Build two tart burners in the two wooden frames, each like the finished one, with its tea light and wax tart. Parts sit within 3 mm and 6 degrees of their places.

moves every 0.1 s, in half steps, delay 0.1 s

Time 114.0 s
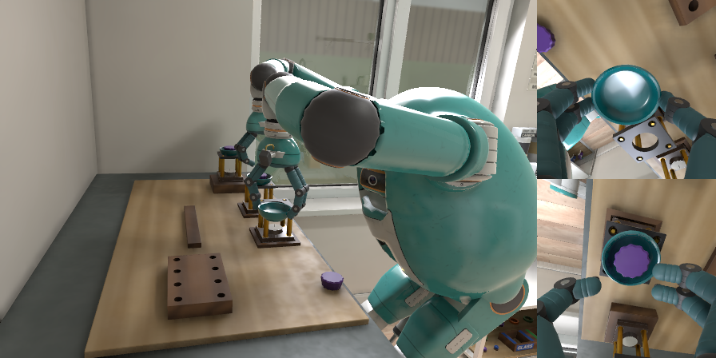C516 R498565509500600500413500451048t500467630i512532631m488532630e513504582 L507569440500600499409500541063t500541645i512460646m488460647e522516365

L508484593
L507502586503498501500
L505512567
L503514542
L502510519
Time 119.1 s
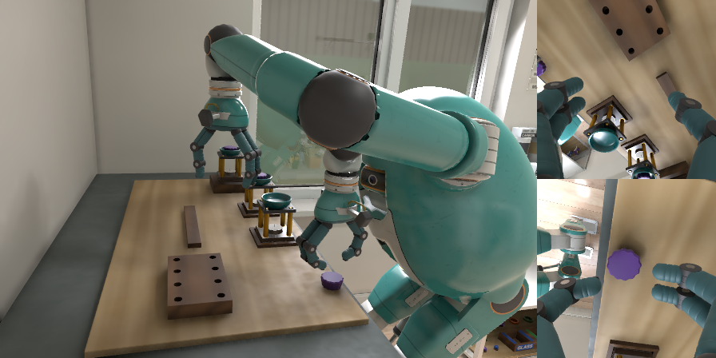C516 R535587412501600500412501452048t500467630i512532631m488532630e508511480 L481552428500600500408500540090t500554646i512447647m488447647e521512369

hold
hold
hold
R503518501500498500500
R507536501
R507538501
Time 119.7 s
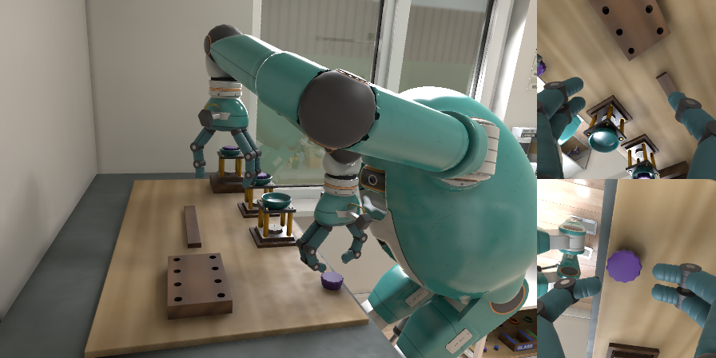C516 R536589412501600500413501451048t500467630i512532631m488532630e507512480 L481552428500600500408500540090t500554646i512447647m488447647e521512369

R503530501t500503500i500496500m500496500
R499520503t500511500i500488500m500488500
R500514500i500488500
Rt500506500i500495500m500495500
R500504500t500501499i500500499m500501499
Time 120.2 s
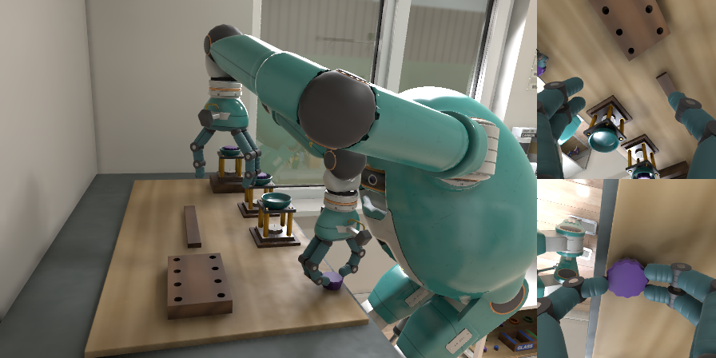C516 R536595413501600500413501451033t500474630i512524631m488524631e507516479 L481552428500600500408500540090t500554646i512447647m488447647e521512369

R500504500t500503498i500499498m500500498
hold
Rt500503499i500497499m500498499
hold
R500498500 L499500498
R497482503 L489498496
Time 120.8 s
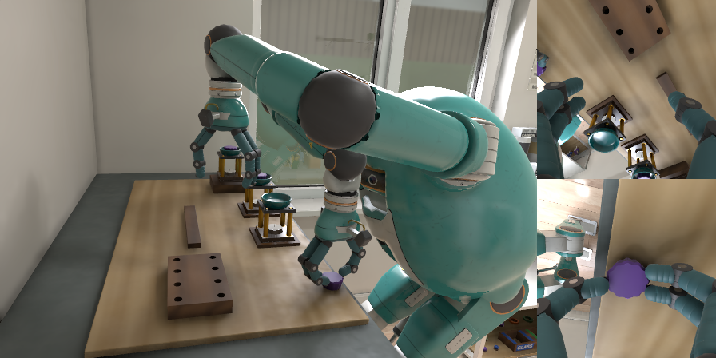C516 R536595413501600500413501451033t500475629i512525630m488525630e507516479 L481552428500600500408500540090t500554646i512447647m488447647e521512369

R492464512 L480496494
R480454535e481464537 L478500494
R468450557e468458562 L482504495
R462446569502498499500e466460572 L489502496
R460444572e468462577
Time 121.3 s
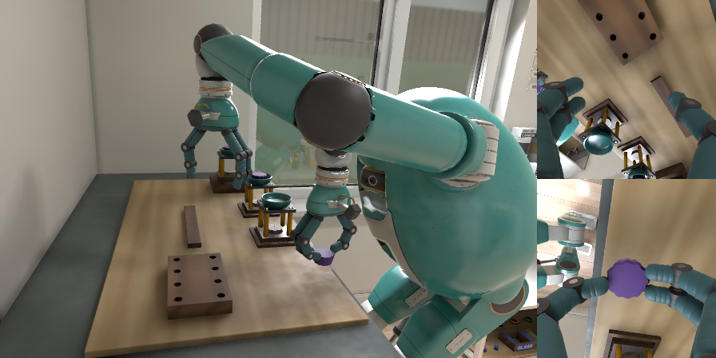C516 R531585422501600499413501451033t500475629i512525630m488525630e503509487 L476552427501600500408500540090t500554646i512447647m488447647e520512370

R460444572
R461444571
R461444571
R460446574
R460450574502498499500
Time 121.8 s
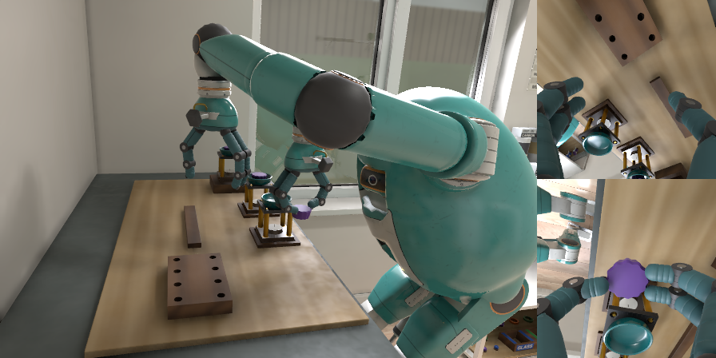C516 R521570441501600500413501450033t500475629i512525630m488525630e496500509 L476552427500600500408500540090t500554646i512447647m488447647e520512370

R460458574e496478587
R461486571
R463514566 L500500500
R471526550
R483522531
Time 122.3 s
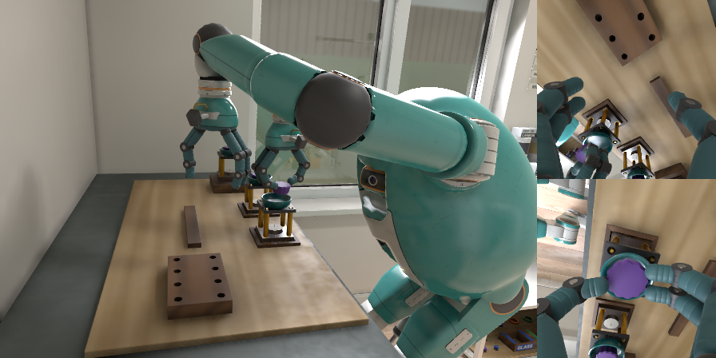C516 R510566461501600500414501450033t500475629i512525630m488525630e494499534 L476552427500600500408500540090t500554646i512447647m488447647e520512370

R493512514
hold
R500500500
hold
R500502500500498500500
R500510500498496501500
R500518500497496499500
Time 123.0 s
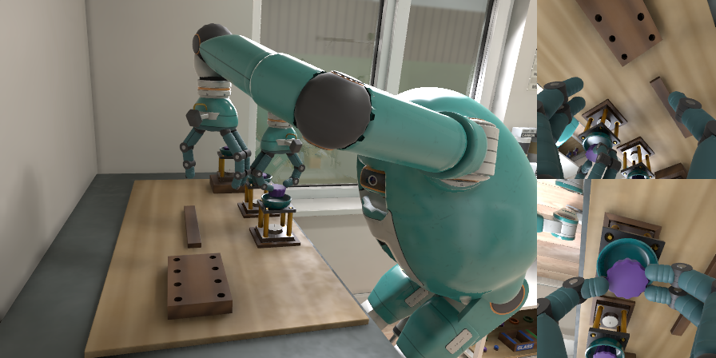C516 R509568463501600500414501449033t500475629i512525630m488525630e494500536 L476552427500600500408500540090t500554646i512447647m488447647e520512370

R498518501
R498514501
R500510500
R502508499
hold
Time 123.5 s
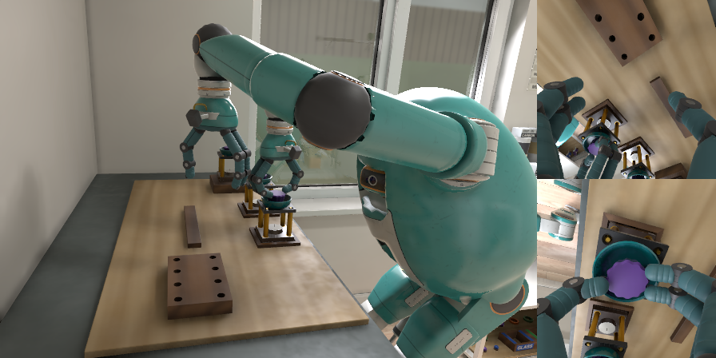C516 R509572463502600499415501448033t500475629i512525630m488525630e493503536 L476552427500600500408500540090t500554646i512447647m488447647e520512370

hold
hold
R500500500500498500500t500502499i500498499m500499500
Rt500501500i500499500m500499500
Rt500498500i500502500m500502500
Rt500497500i500503500m500503500
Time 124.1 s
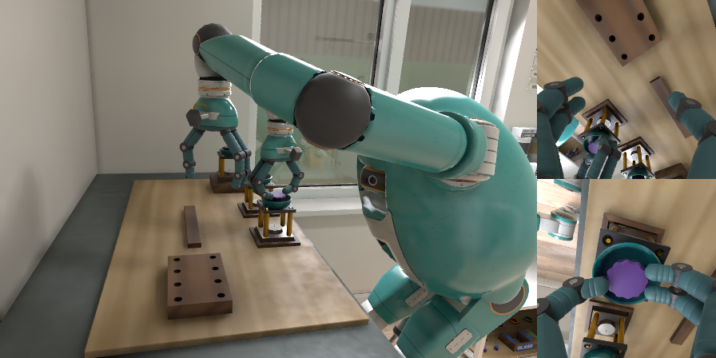C516 R509572463502600499415501447033t500475629i512525630m488525630e493503536 L476552427500600500408500540090t500554646i512447647m488447647e520512370

Rt500495500i500505500m500505500
Rt500495500
hold
R500496500
R500476500
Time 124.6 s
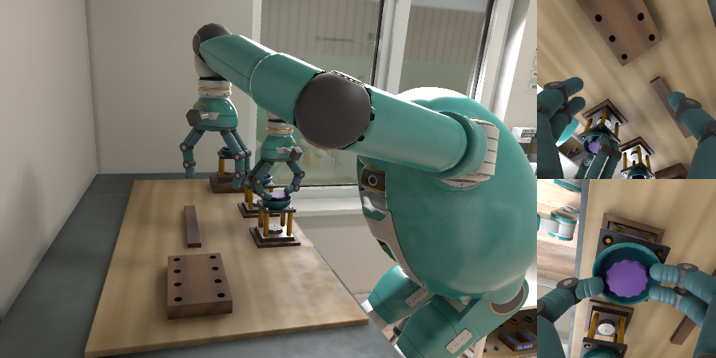C516 R509572463502600499415501447043t500469629i512530631m488530630e493503536 L476552427500600500408500540090t500554646i512447647m488447647e520512370

R504454494t500498501i500503501m500503502
R524440474t500495507i500511512m500511513
R544434455t500484515i500518516m500519516e518454451
R553436446501500502500t500480514i500516512m500516512 Le504492498
R553442446t500484509
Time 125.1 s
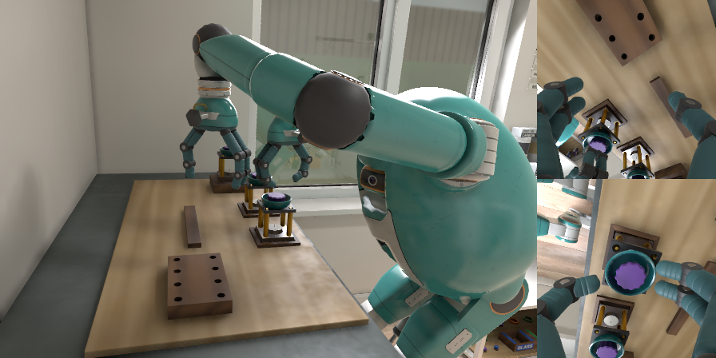C516 R514560458502600499415501447061t500463636i512541641m488541641e495496531 L476552427500600500408500540090t500554646i512447647m488447647e520512370

R543458457i500506502m500506502
R529474472
R514488487t500499500
hold
R500500500
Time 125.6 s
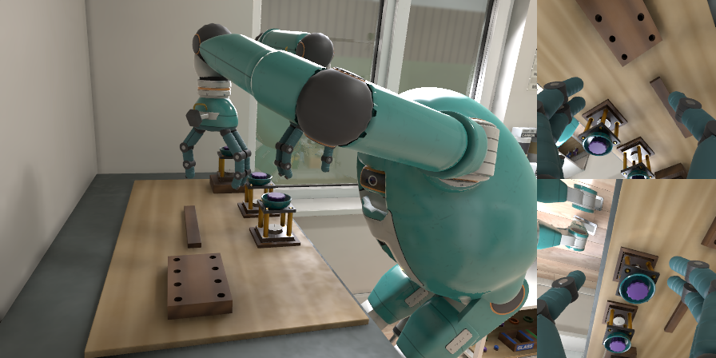C516 R523550448501600500415500447089t500447645i512553647m488553647e499489520 L476552427500600500408500540090t500554646i512447647m488447647e520511370

hold
hold
hold
hold
hold
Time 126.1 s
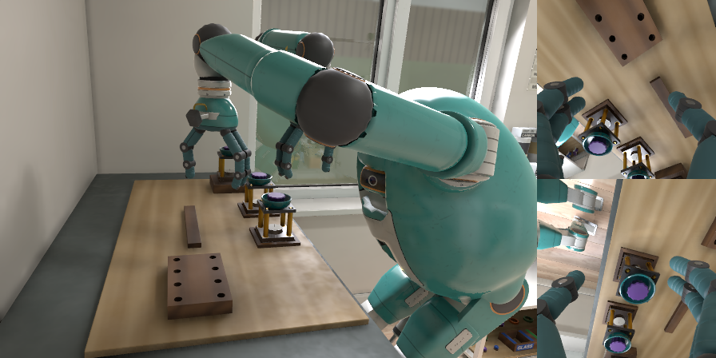C516 R523550448501600499415500447090t500446646i512553647m488553647e499489520 L476552427500600500408500540090t500554646i512447647m488447647e520511370

hold
hold
hold
hold
hold
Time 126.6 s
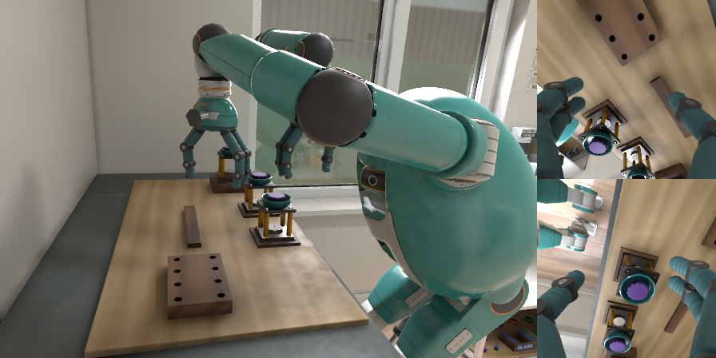C516 R523550448501600499415500447090t500446646i512553647m488553647e499489520 L476552427500600500408500540090t500554646i512447647m488447647e520511370

done
